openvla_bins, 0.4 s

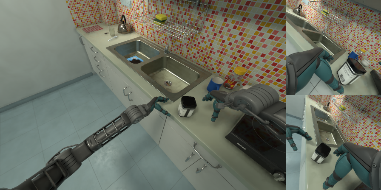R 313 64 555, 1 66 75, 3 -75 66, 96, tips 16 -11 123, 21 104 125, 4 105 126, -13 105 122. L 144 68 693, 91 30 29, -4 74 -67, 96, tips 15 9 124, 21 -101 126, 4 -102 125, -13 -103 122. Camera 640, 0 -67 -75

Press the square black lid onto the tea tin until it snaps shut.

135 135 116 128 128 128 255 128 128 128 128 128 128 128 128 128 128 128 128 116 128 124 128 128 128 254 128 128 128 128 128 128 128 128 128 128 128 128
